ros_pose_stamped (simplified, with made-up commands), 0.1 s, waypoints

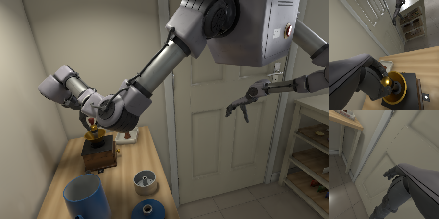R 147 -263 850, 0 0 -100, 100 0 0, 96, tips 15 -12 123, 26 105 124, 5 106 125, -16 106 122, -40 102 103. L 457 424 985, 0 1 -100, -11 99 1, 24, tips 15 -26 124, 22 -66 126, 5 -65 125, -12 -42 56, -27 -39 52. Base. Camera -295 679 1360, 68 -61 -41, -69 -72 -7
right_pose: {position: {x: 0.1467, y: -0.2632, z: 0.8503}, orientation: {x: 0.707, y: 0.707, z: 0.000, w: 0.000}}
right_gripper: {position: 0.0960}
right_thumb: {thumb_x: 0.0150, thumb_y: -0.0120, thumb_z: 0.1231}
right_index: {index_x: 0.0259, index_y: 0.1054, index_z: 0.1244}
right_middle: {middle_x: 0.0050, middle_y: 0.1063, middle_z: 0.1253}
right_ring: {ring_x: -0.0161, ring_y: 0.1062, ring_z: 0.1217}
right_little: {little_x: -0.0397, little_y: 0.1020, little_z: 0.1032}
left_pose: {position: {x: 0.4570, y: 0.4237, z: 0.9849}, orientation: {x: -0.057, y: 0.998, z: 0.004, w: 0.001}}
left_gripper: {position: 0.0241}
left_thumb: {thumb_x: 0.0154, thumb_y: -0.0262, thumb_z: 0.1242}
left_index: {index_x: 0.0221, index_y: -0.0658, index_z: 0.1256}
left_middle: {middle_x: 0.0050, middle_y: -0.0647, middle_z: 0.1254}
left_ring: {ring_x: -0.0117, ring_y: -0.0416, ring_z: 0.0559}
left_little: {little_x: -0.0275, little_y: -0.0391, little_z: 0.0518}
base: {forward: 0.0000, left: 0.0000, turn_left: 0.000}

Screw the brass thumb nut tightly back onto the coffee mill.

right_pose: {position: {x: 0.1466, y: -0.2632, z: 0.8507}, orientation: {x: 0.707, y: 0.707, z: 0.000, w: 0.000}}
left_pose: {position: {x: 0.4562, y: 0.4242, z: 0.9846}, orientation: {x: -0.057, y: 0.998, z: 0.004, w: 0.000}}
left_gripper: {position: 0.0342}
left_thumb: {thumb_x: 0.0144, thumb_y: -0.0202, thumb_z: 0.1242}
left_index: {index_x: 0.0231, index_y: -0.0728, index_z: 0.1257}
left_middle: {middle_x: 0.0050, middle_y: -0.0717, middle_z: 0.1254}
left_ring: {ring_x: -0.0117, ring_y: -0.0406, ring_z: 0.0589}
left_little: {little_x: -0.0275, little_y: -0.0391, little_z: 0.0538}
base: {forward: 0.0002, left: 0.0001, turn_left: 0.000}
